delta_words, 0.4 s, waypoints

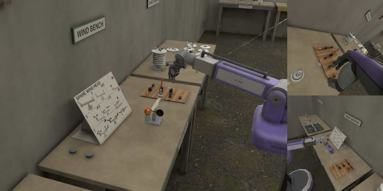R 205 729 1739, 0 100 0, -20 0 98, 32, tips 15 24 122, 24 71 123, 6 71 122, -8 31 78, -18 32 70. Base. Camera 938, 1 44 90, 100 -2 0

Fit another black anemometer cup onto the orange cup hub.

R right 13 down 50 away 62 tipaway 13 ccw 21 tipleft 6 close 1t500500500i500500500m500499500r500500499l500500500 B500500500
